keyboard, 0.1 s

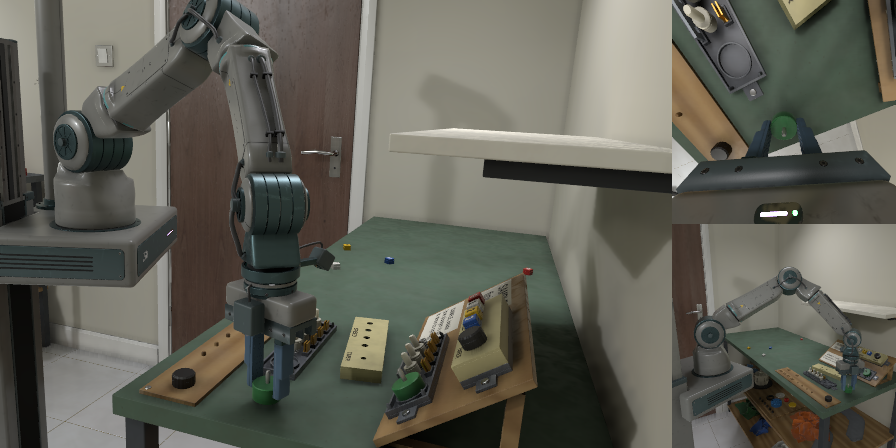R -66 330 604, 1 100 0, 79 -1 -62, 35. Base. Camera 1164, 1 20 98, 100 -6 0

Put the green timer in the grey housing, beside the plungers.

> r13 w4 x9
